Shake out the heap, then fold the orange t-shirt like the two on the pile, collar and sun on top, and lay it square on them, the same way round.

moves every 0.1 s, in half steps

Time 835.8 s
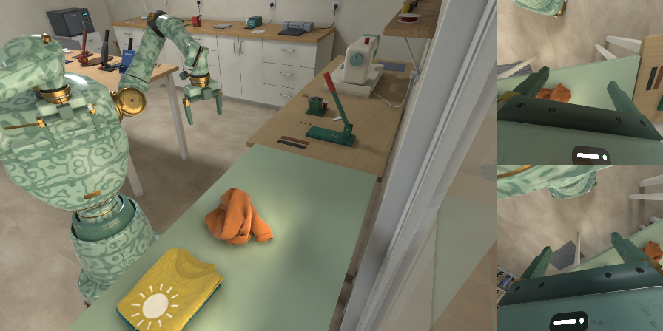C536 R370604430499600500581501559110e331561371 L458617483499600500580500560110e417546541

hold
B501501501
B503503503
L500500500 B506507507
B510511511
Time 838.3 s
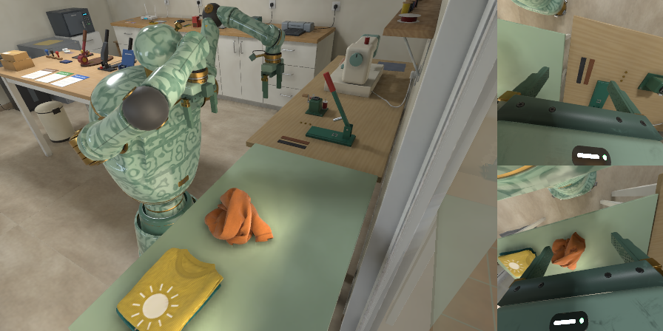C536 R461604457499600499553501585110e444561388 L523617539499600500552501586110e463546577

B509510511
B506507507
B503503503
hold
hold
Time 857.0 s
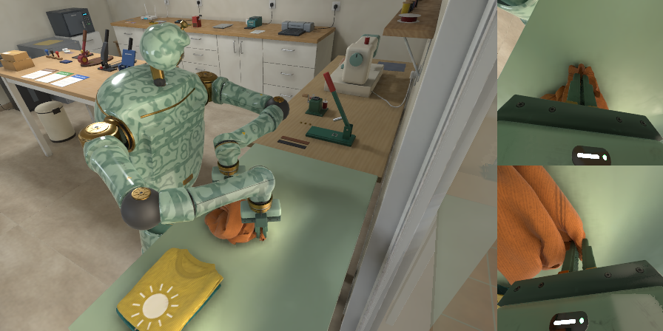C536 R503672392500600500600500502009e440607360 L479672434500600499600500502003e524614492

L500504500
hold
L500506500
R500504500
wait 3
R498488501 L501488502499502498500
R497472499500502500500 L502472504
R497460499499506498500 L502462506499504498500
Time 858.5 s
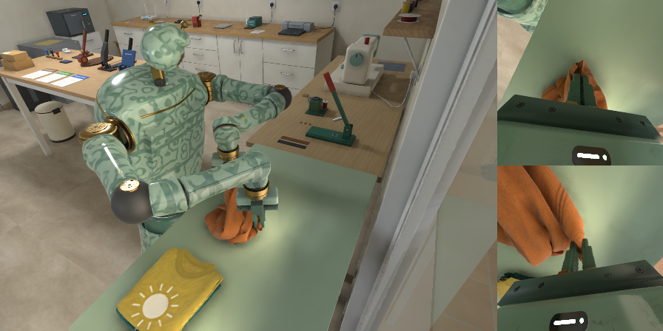C536 R502659391503600499600497495008e437600358 L482659436503600498600497495003e525603494

R487464494498508496500 L513462512498508496500e506478515
R485462495497508497500 L514464514500508496500e506480515
R484462493497508499500 L515464516500508496500
R482464492499506498500 L518464517498508496500
R479464491499506498500 L519464516498508496500
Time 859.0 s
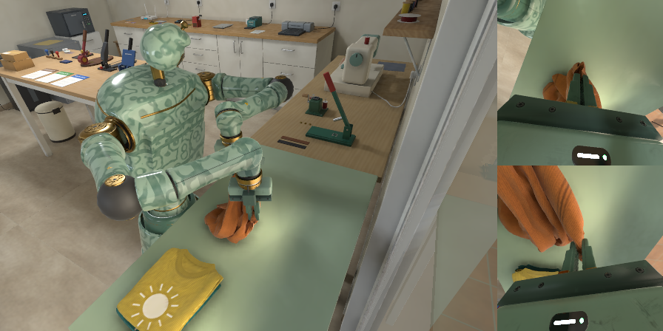C536 R498649389505600497599494488008e432594356 L486649440506600497599494487003e527596499

R478464489499508498500 L522464517499506498500
R478466489499508498500 L523464519501506497500
R478470489498508496500 L523468519500508496500
R485480495 L513480512
hold
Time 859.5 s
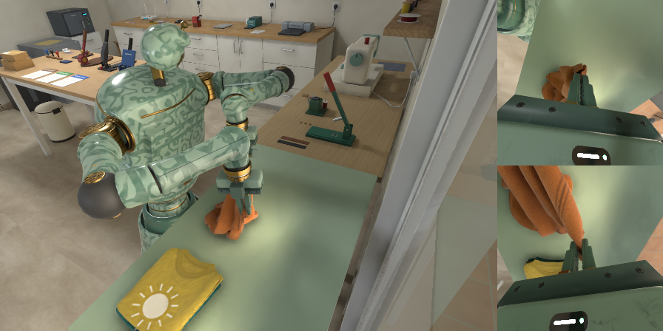C536 R493641387508600496598492482008e427590353 L491641444508600496598491481003e529590506

hold
hold
hold
hold
hold
hold
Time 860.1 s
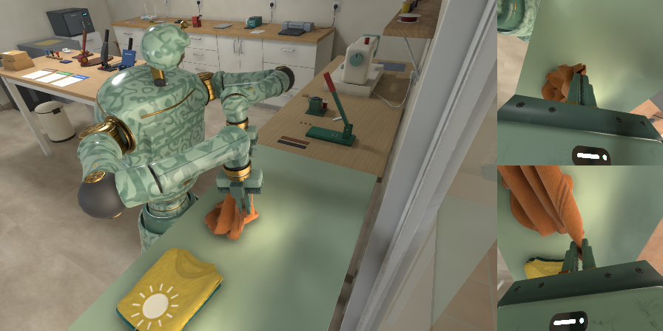C536 R493641387507600496598492482008e427590353 L492641444508600496598491482003e529590506

R495484498498504496500 L508484503498504496500
R492468497498506494500 L516470507496506495500
R493460499497508493500 L518462508495506493500
R493462499497508493500 L518462508497506493500
R492464497495506493500 L517464506499508492500
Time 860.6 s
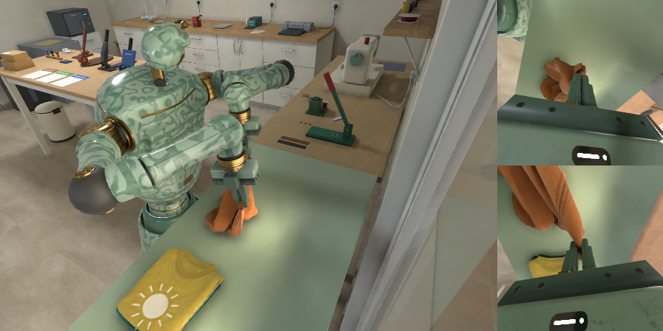C536 R491633386513599493596486477008e424587353 L496633445513599492596486477003e529586510

R494462496495506493500 L519464505496506491500e500484515
R495462498497508493500 L517462506496506491500e502490514
R493466499497508493500 L517464506497506493500e499486513
R495478498 L510478504e499484513
Le499496503
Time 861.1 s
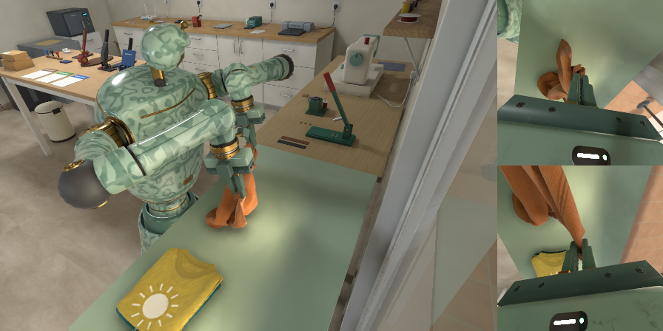C536 R490625386517598489594480472008e421583352 L500625446518598489594480473003e528582513

hold
hold
hold
hold
hold
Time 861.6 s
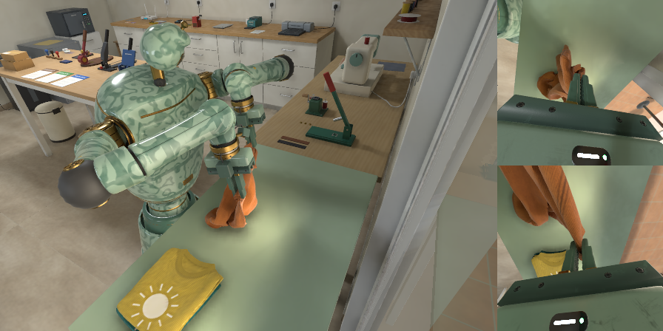C536 R490625386517598489594480472008e421582353 L500625446518598489594480473003e529582513

hold
hold
hold
hold
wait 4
R503478503498504494500 L519480499499506492500
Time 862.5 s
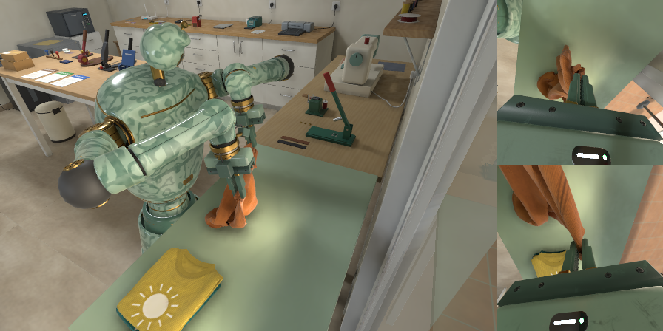C536 R490625386518598489594480472008e421582353 L500625446518598489594479473003e529582513

R509458507497508486500 L538458498497510486500
R511448511496510484500 L544448497496510484500
R511448511496512484500 L542446496498510484500
R512446508497512486500 L542446496498512484500
R512446508497510486500 L540446497496512484500
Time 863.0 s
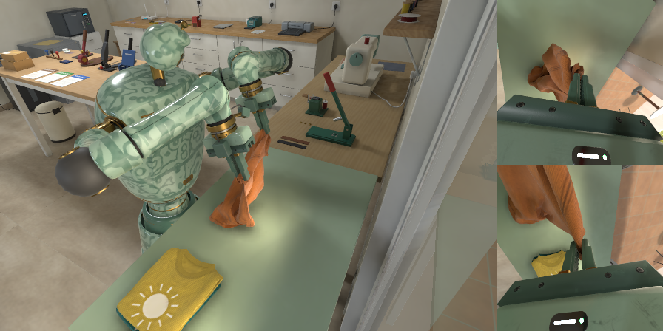C536 R493612388528595484588468465008e422576355 L511612445529594484588467464003e527577516

R512444508496510484500 L537446496496510484500
R511444506496510484500 L535444495496510484500
R510444504496510484500 L533444495496510484500
R510442504496510484500 L533442495495510483500e498492505
R510442504496510484500e505482513 L531442496495510483500e499492498
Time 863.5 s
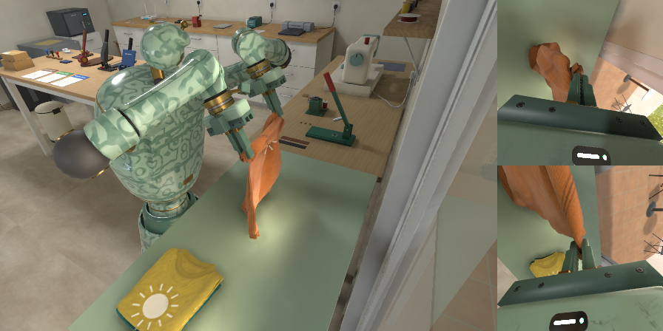C536 R497595389541588476577453458008e422569358 L522595443541588476577453457003e526573519

R510440504493508483500e503480512 L526442496495508483500e496490500
R512442502491504482500 L526442494492504481500
R512438502490502480500 L524438497490502480500
R511436500490500480500 L524438497488500481500
R513436499488500481500 L524436497488500481500
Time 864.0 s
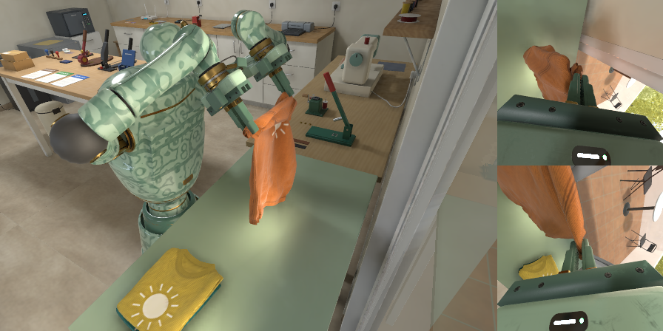C536 R500579389554578468567437460008e421563361 L529579442554578468567438460003e525570519

R513436499488500481500 L524436495489500479500
R513436499488500481500 L520434496489498479500e497496493
R512434497490500480500 L520434496488498481500e497496493
R512432497490500480500 L520434496488500481500e497496493
R512430497488500481500 L516432498489500479500e495494489
